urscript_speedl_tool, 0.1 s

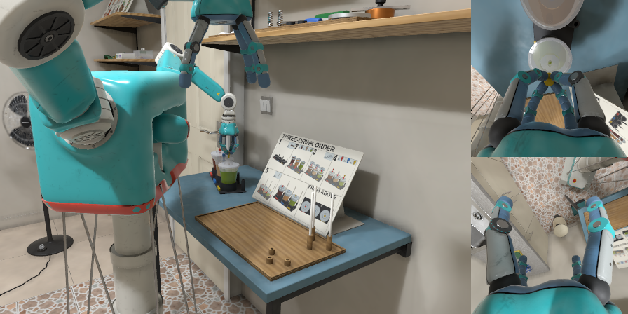R -19 22 531, 0 100 0, 62 0 78, 126, tips 0 -73 123, 72 0 123, 0 72 123, -72 0 123. L -27 371 1502, 0 100 0, 50 0 87, 10, tips 0 12 122, 12 0 122, 0 -12 122, -12 0 122. Base. Camera 549, 0 25 97, 100 0 0

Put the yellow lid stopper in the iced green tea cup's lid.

speedl(in_tool([0.000, 0.000, 0.000, 0.00, 0.00, 0.00]), a=5) # right
rq_move(0) # right
set_thumb([0.000, 0.000, 0.000]) # right
set_index([0.000, 0.000, 0.000]) # right
set_middle([0.000, 0.000, 0.000]) # right
set_ring([0.000, 0.000, 0.000]) # right
speedl(in_tool([-0.004, 0.002, 0.004, 0.00, 0.00, 0.00]), a=5) # left
rq_move(255) # left
set_thumb([0.000, 0.000, 0.000]) # left
set_index([0.000, 0.000, 0.000]) # left
set_middle([0.000, 0.000, 0.000]) # left
set_ring([0.000, 0.000, 0.000]) # left
set_base([0.000, 0.000, 0.00])
